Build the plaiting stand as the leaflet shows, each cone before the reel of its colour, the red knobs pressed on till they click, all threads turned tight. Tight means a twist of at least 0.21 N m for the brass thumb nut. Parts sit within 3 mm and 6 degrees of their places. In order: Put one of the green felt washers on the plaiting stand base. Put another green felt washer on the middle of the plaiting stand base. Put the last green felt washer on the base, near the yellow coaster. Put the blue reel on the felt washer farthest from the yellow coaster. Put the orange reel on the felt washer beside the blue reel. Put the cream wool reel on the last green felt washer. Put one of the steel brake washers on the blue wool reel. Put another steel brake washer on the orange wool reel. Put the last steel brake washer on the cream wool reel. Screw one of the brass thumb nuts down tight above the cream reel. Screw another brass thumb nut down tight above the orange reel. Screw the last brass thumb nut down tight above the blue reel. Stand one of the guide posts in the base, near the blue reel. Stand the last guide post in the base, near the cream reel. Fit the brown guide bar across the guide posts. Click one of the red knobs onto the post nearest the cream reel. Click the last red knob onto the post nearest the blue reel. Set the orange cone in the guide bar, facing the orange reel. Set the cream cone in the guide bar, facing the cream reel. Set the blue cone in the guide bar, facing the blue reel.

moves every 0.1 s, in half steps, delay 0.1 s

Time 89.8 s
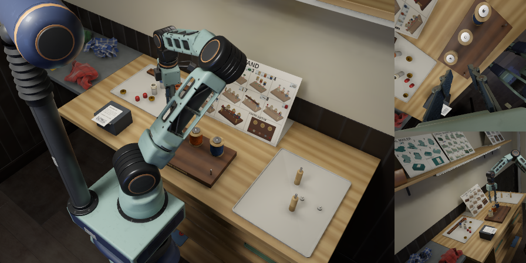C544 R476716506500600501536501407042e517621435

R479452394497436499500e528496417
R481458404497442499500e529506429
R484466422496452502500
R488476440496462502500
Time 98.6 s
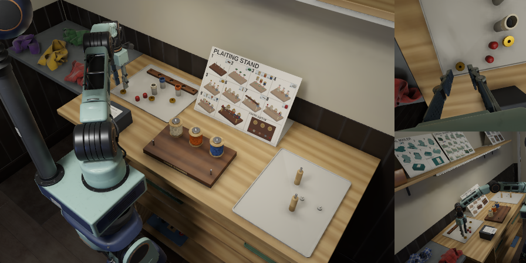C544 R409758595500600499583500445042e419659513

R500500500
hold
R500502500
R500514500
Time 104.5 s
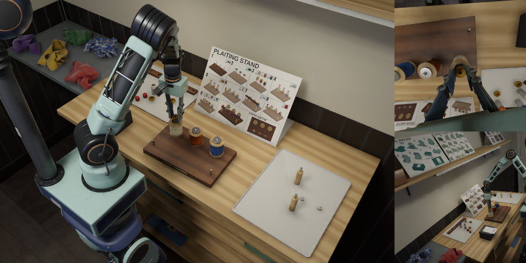C544 R479741519500600500410500543027e475610455

R500502500500586500500
R500500500500606500500
R501498502500610500500
R501498502499608498500
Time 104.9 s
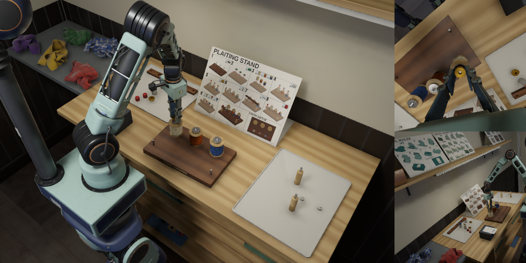C544 R479742519499600500461500592027e469608459

R501498502499610498500
R501498502500608500500
R501498502500608500500
R501498502500610500500
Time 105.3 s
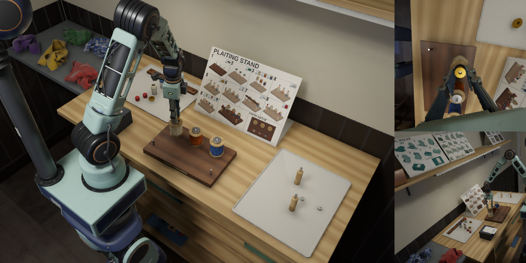C544 R479742519499600500531500595027e464607461

R501498502498608501500
R501498502498608501500
R501498502499606498500
R501498502499610498500
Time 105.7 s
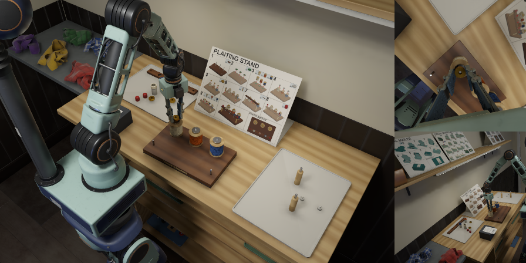C544 R479742519500600500590500543027e458606464

R501498502500610500500
R501498502500608500500
R501498502500608500500
R503498501500608500500
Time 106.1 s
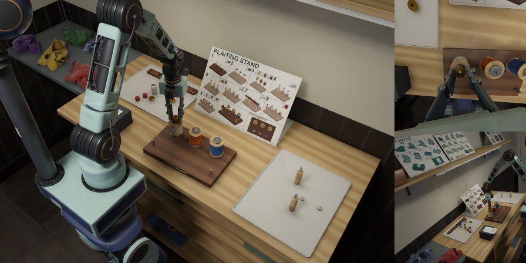C544 R479742519500600500593500462027e452606468

R503498501500608500500
R503498501500608500500
R503498501500610500500
R503498501500608500500
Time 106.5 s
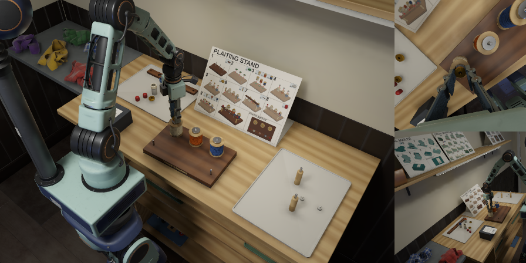C544 R479742519499600500526500404027e446606471

R503498501499610498500
R503498501499610498500
R503498501499608498500
R503498501500610500500
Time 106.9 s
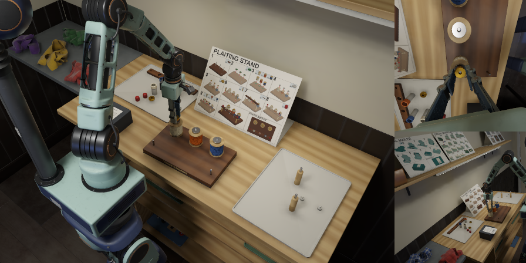C544 R479742519500600500456500410027e442607473

R503500501500608500500
R503500501497606499500
R503500501497608499500
R502500499500608500500
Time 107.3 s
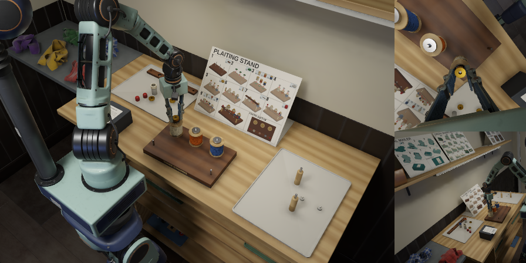C544 R479742519500600500402500480027e434609478

R502500499500610500500
R502500499500610500500
R502500499497598499500
R503498501498562501500
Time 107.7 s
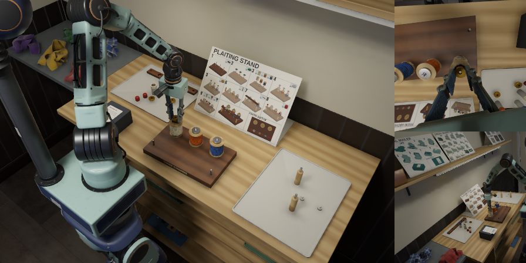C544 R479742519500600500417500556027e427611482

R502498499500524500500
hold
hold
R502500499500500500510
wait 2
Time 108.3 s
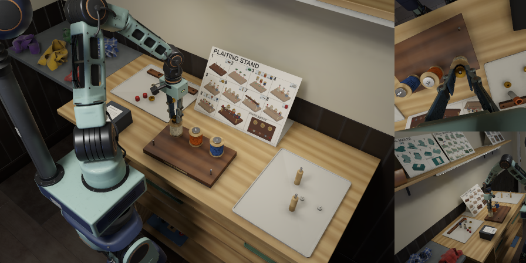C544 R479742519499600500424499565027e426612483

hold
hold
R500500500
R498500501500490500500
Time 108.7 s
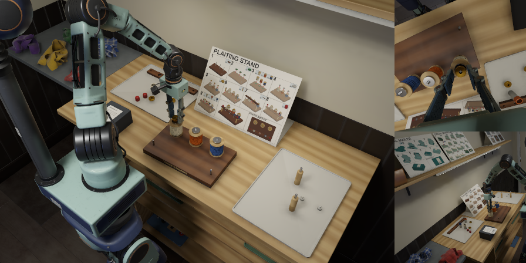C544 R479742519500600500424499565038e426612483

R498500501500450500500
R499500498500408500500
R500500500500388500500
R500500500500384500500
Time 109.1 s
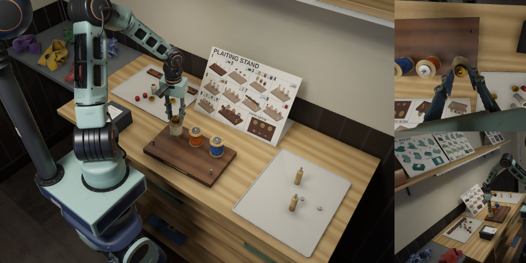C544 R479742519500600500403500524038e429610481

R498498501500384500500
R500498500500384500500
R500500500501384502500
R500500500501382502500
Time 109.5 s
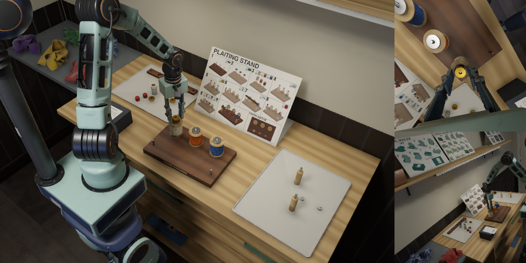C544 R479742519500600500426500432038e438608476

R500500500500384500500
R500500500500384500500
R500500500501382502500
R500500500501384502500
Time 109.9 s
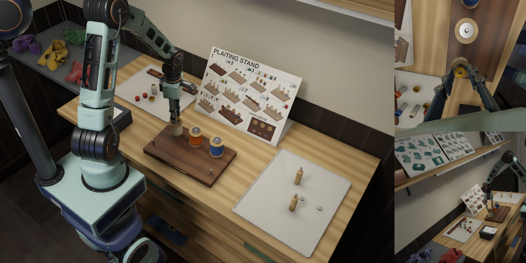C544 R479742519500600500495500400038e443607473

R500500500501386502500
R500500500500384500500
R500500500502384499500
R500500500501384502500
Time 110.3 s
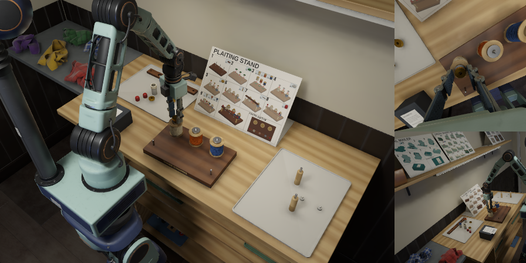C544 R479742519500600500580500440038e450606469

R500500500500386500500
R500500500500386500500
R499500498500386500500
R500500500500384500500
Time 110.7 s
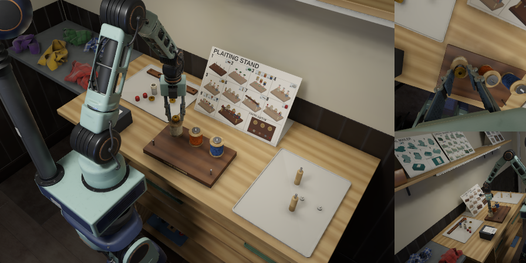C544 R479742519500600500599500511038e455606466

R500500500500382500500
R500500500500386500500
R500500500500386500500
R500500500501384502500
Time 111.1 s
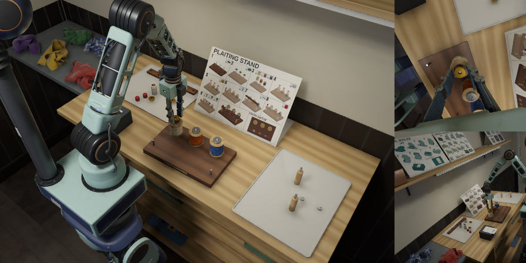C544 R479742519500600500555500584038e461607463

R500500500501384502500
R500500500500386500500
R500500500500384500500
R500500500500384500500
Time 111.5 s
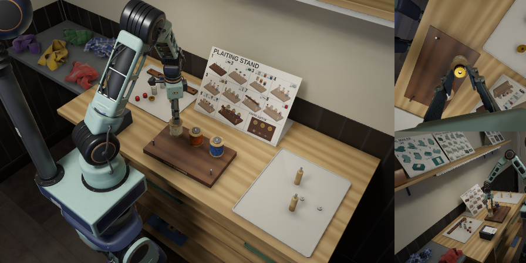C544 R479742519500600500461500592038e470609459

R500500500500386500500
R500500500501394502487
R500500500501432502500
R501500502502478499500
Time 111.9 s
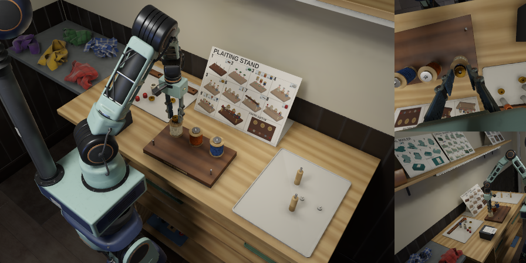C544 R479742519500600500411500545032e475611456

hold
R500502500500508500500
R500502500500550500496
R500502500500592500500
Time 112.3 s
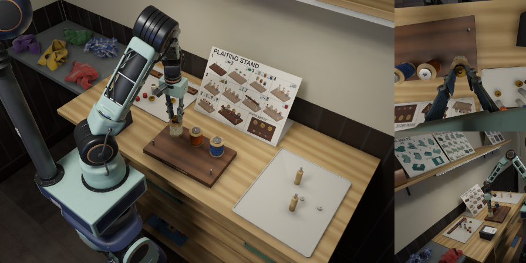C544 R479742519500600500412500548027e476611455

R500502500500612500500
R500502500500616500500
R500502500498618501500
R500502500498616501500
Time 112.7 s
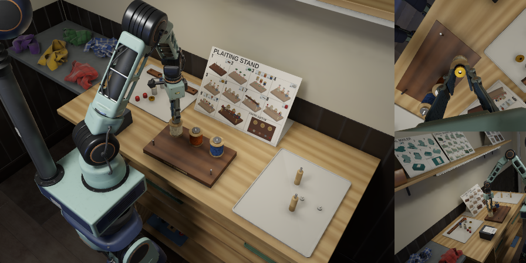C544 R479742519500600500476500597027e469609459

R498502501500616500500
R499502503499616498500
R499502503498616501500
R501502502500614500500
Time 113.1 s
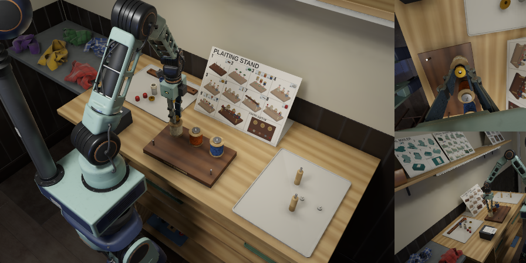C544 R479742519500600500559500581027e462607462

R501502502500618500500
R501502502500616500500
R501502502500618500500
R501502502498614501500
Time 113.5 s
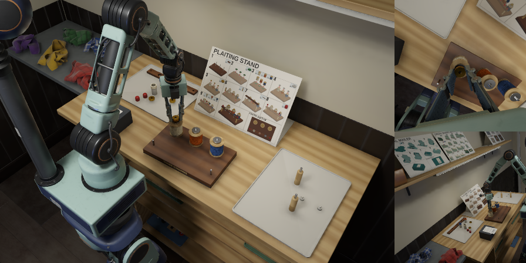C544 R479742519500600500600500506027e456606465

R501502502498614501500
R501502502500618500500
R501502502499618498500
R501502502499614498500
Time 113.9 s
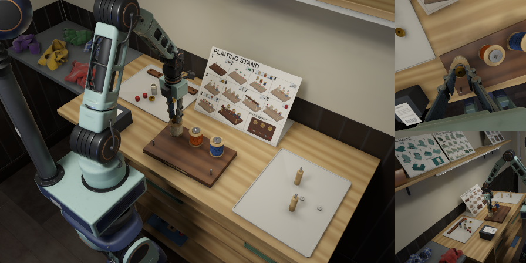C544 R479742519499600500569501428027e450606469

R501502502500616500500
R503502501500616500500
R503502501499616498500
R503502501499616498500
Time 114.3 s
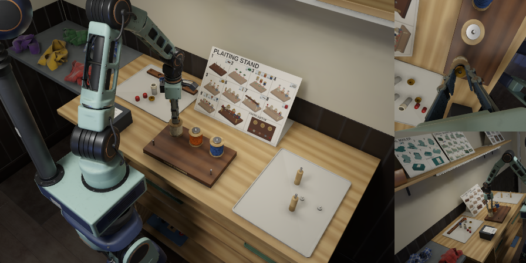C544 R479742519499600500489500401027e445606472

R503502501497616499500
R502502499498616501500
R502502499500616500500
R502502499499616498500
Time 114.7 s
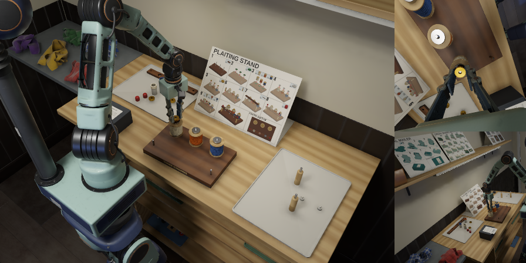C544 R479742519499600501411500454027e437608476

R502502499497618499500
R502502499498616501500
R502502499498616501500
R500502500497606499500
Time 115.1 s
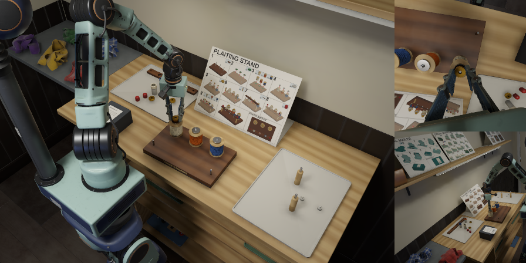C544 R479742519499600500404499528027e431610480

R500502500499568498500
R500502500499526498500
hold
hold
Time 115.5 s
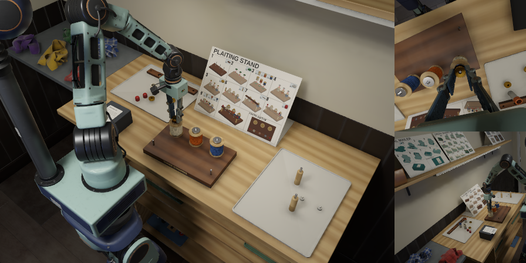C544 R479742519500600500424500565027e426612482

R500502500500498500510
hold
R500500500500500500500
hold
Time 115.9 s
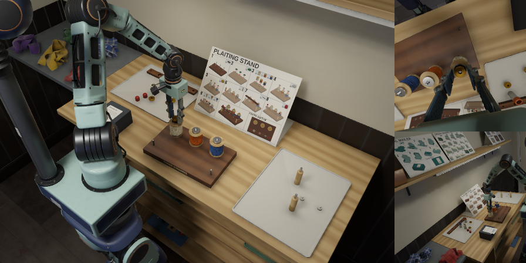C544 R479742519500600500423500564037e426612482

R500500500500492500500
R500500500500452500500
R500500500500408500500
R501500497500388500500
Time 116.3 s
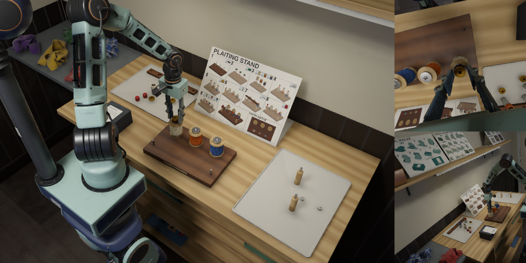C544 R479742519500600500406500534037e430610481

R500500500500384500500
R500500500500386500500
R500498500501384502500
R500500500501382502500
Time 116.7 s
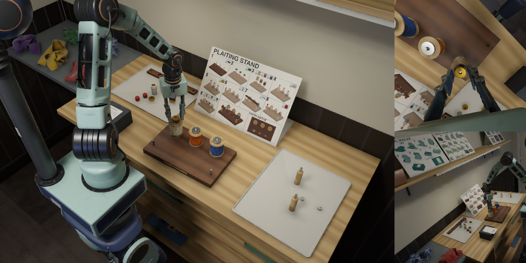C544 R479742519500600500413500450037e437608476

R500500500500384500500
R500500500500384500500
R500500500500384500500
R500500500501384502500
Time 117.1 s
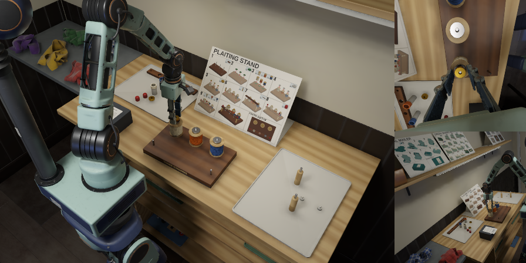C544 R479742519500600500483500401037e443607473

R498500501501384502500
R500498500500382500500
R500500500500384500500
R500500500500384500500
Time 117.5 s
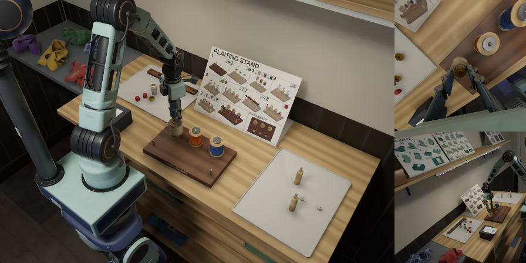C544 R479742519500600500556500417037e448606470

R500500500501386502500
R500500500501384502500
R500500500500386500500
R500500500500386500500
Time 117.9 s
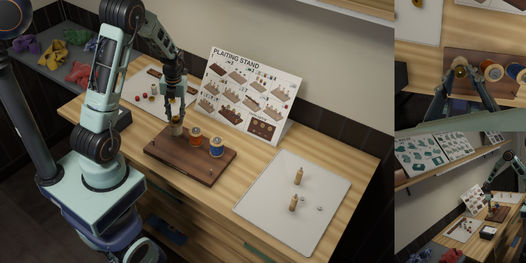C544 R479742519500600500600500501037e455606466

R500500500500384500500
R502500499500382500500
R500500500500384500500
R500500500501386502500
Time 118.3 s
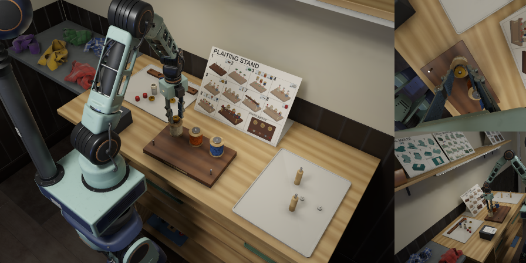C544 R479742519500600500564500577037e461607463

R500500500501384502500
R500502500500384500500
R498500501502384499500
R500500500502386499500
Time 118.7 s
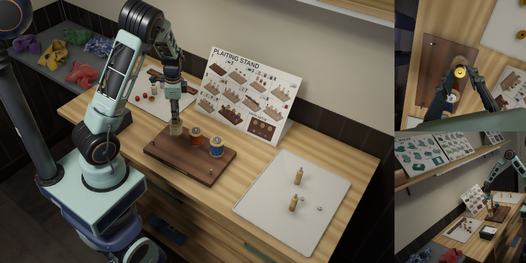C544 R479742519500600500492500600037e467608461

R502500499500386500500
R500502500500386500500e531512487
R500500500501392502487
R500500500501434502500
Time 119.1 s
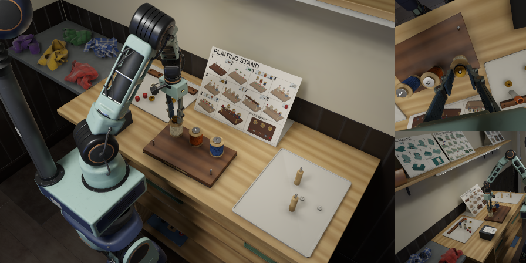C544 R479742519500600500419500559037e474610457

R500500500500478500500
hold
R500500500500508500500
R500500500500548500495
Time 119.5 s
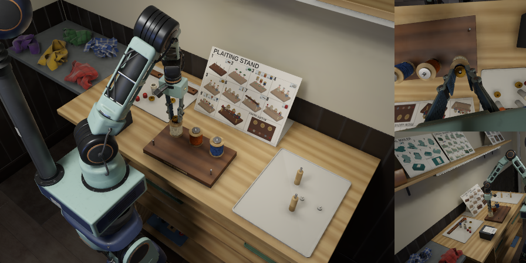C544 R479742519500600500409500542028e476611456

R500500500500592500500
R500500500500614500500
R500500500498616501500
R500500500498614501500
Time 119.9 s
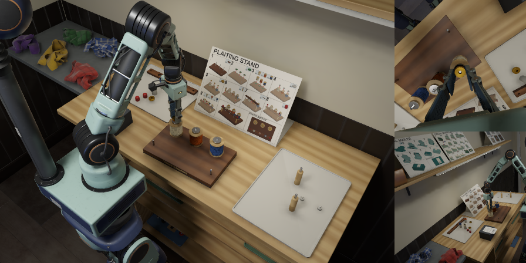C544 R479742519500600501456499590028e471609458

R498500501499616498500
R498500501499618498500
R499500503498616501500
R499500503498616501500
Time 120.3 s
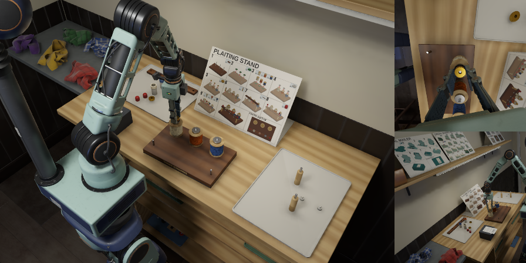C544 R479742519500600501541500591028e464607462

R499500503498616501500
R499500503500616500500
R499500503500614500500
R501500502500616500500
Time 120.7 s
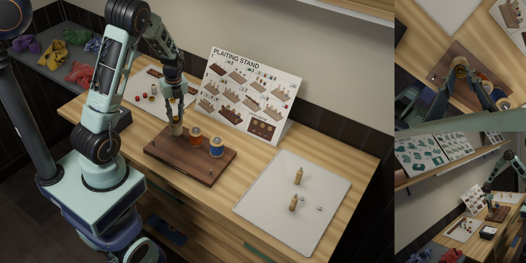C544 R479742519499600500596500528028e458606465

R501500502500616500500
R501500502500616500500
R501500502500614500500
R501500502498616501500
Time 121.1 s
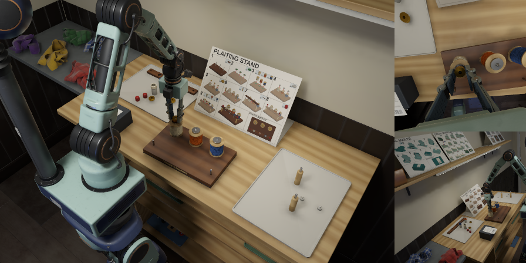C544 R479742519500600500583501444028e452606468

R501500502498616501500
R501500502499616498500
R503500501499618498500
R503500501499616498500
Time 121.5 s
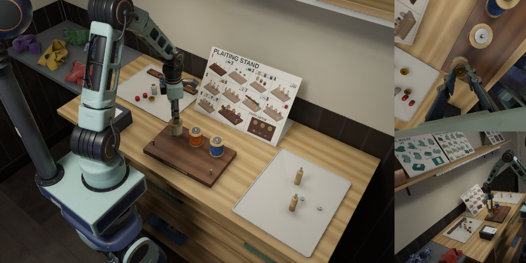C544 R479742519499600500510500401028e446606471

R503500501499614498500
R503500501499616498500
R502500499498616501500
R502500499498616501500
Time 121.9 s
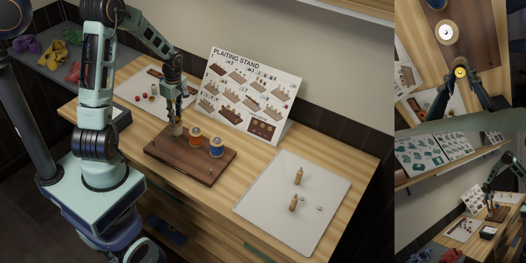C544 R479742519500600501431500428028e440607475

R502500499497616499500
R502500499499616498500
R502500499499618498500
R502500499499616498500
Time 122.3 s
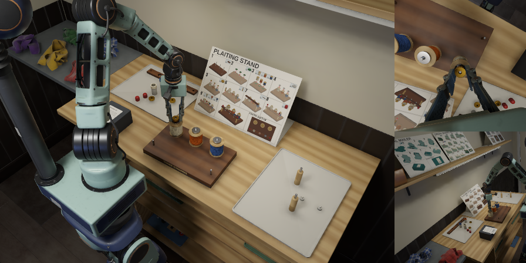C544 R479742519499600501400499508028e433609479

R500500500497606499500
R500500500497568499500
hold
hold
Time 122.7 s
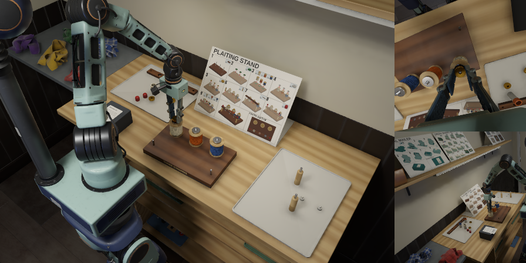C544 R479742519499600500423500564028e427612483

R500500500500500500500
hold
R500500500500500500510
hold
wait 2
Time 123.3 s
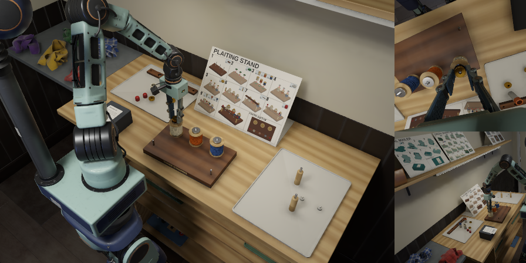C544 R479742519500600500424500565037e426612483

R499500498500492500500
R499500498500452500500
R500500500500408500500
R500500500500388500500
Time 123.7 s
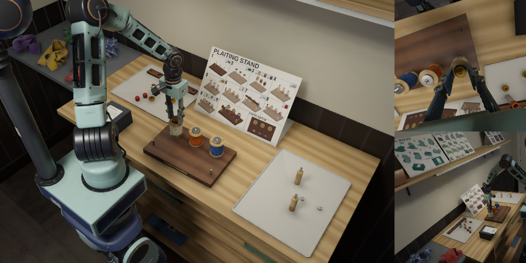C544 R479743519500600500414500552038e428611482

R500500500500384500500
R500500500503384501500
R500500500501386502500
R500498500500384500500
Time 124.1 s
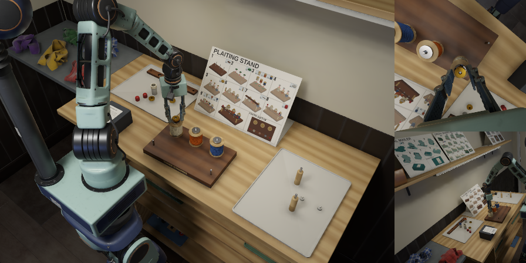C544 R479743519500600500405500469038e435608478

R500500500500386500500
R500500500501384502500
R500500500501386502500
R500500500500382500500
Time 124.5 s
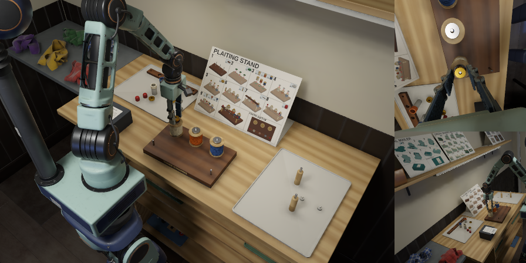C544 R479743519500600500462500408038e442607474

R500500500500384500500
R500500500501386502500
R500500500501386502500
R500500500500384500500
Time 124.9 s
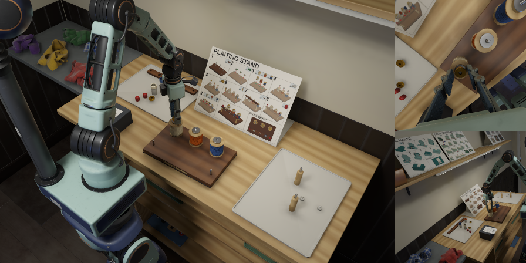C544 R479743519500600500556500417038e450606470

R500500500500382500500
R500500500500384500500
R500500500501386502500
R500500500501384502500
